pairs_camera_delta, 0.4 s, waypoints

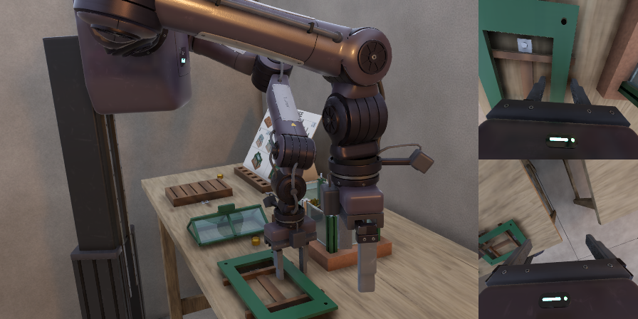R 165 144 638, 7 96 27, 0 27 -96, 110. L 122 257 1036, 7 96 27, 93 -16 34, 50. Base. Camera 1391, -7 -96 -27

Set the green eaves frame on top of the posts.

R: position x=+0 y=+0 z=+0 rotation rx=-0.1 ry=+0.0 rz=+0.0 | L: position x=+1 y=+0 z=+0 rotation rx=+0.1 ry=+0.0 rz=+0.1 grip=-40 | base forward=+0 left=+0 turn_left=+0.0
